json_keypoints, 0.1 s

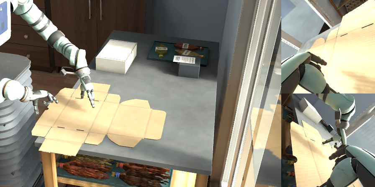R 311 -53 56, 23 22 -95, 69 65 32, 57, tips 13 -8 104, 13 86 104, 5 37 62. L 454 62 40, 2 -2 -100, -75 67 -3, 61, tips 13 10 103, 13 -90 104, 5 -36 63. Base. Camera 942 -1352 982, -15 84 -51, 98 20 4
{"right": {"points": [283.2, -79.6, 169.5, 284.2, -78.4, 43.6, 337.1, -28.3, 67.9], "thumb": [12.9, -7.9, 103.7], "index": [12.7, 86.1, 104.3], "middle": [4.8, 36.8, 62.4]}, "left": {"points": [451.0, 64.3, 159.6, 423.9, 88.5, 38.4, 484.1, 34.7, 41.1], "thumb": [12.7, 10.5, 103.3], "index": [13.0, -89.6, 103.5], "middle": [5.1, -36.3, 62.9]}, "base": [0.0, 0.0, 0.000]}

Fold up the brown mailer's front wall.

{"right": {"points": [274.2, -67.3, 160.9, 283.0, -57.8, 38.2, 321.7, -19.9, 57.4], "thumb": [12.9, 5.7, 95.2], "index": [12.7, 70.1, 92.7], "middle": [4.8, 36.5, 62.7]}, "left": {"points": [467.9, 51.1, 141.2, 438.9, 78.8, 21.0, 496.8, 22.0, 21.3], "thumb": [12.5, 10.4, 103.3], "index": [12.9, -89.5, 103.6], "middle": [5.1, -36.3, 62.8]}}
